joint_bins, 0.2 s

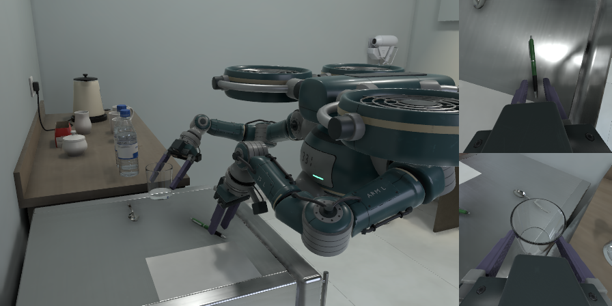R joints -3 66 18 90 99 -64 -43, 403 -380 42, 66 41 -63, 53 -85 0, 80. L joints 71 9 -69 100 66 -85 14, 331 -90 26, 16 -41 -90, -94 -35 0, 30. Torso joints 463. Camera 623 683 473, -36 -88 -30, -93 38 1

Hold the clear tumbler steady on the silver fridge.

138 127 115 125 126 132 128 255 125 127 126 125 125 131 126 95 128
